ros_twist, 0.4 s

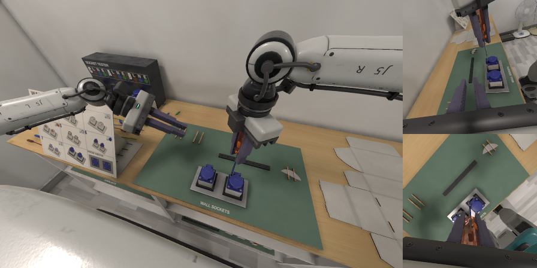R 387 -8 215, -1 -1 -100, -80 -60 1, 25. L 430 187 216, 26 -79 -55, -96 -18 -19, 20. Base. Camera 144 24 546, 64 21 -74, 31 -95 0

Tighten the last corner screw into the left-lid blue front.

right_twist: {linear: {x: -0.004, y: -0.004, z: 0.015}, angular: {x: 0.02, y: -0.01, z: 1.37}}
right_gripper: {position: 0.000}
left_twist: {linear: {x: 0.000, y: 0.000, z: 0.000}, angular: {x: 0.00, y: 0.00, z: 0.00}}
left_gripper: {position: 0.020}
cmd_vel: {linear: {x: 0.000, y: 0.000}, angular: {z: 0.000}}
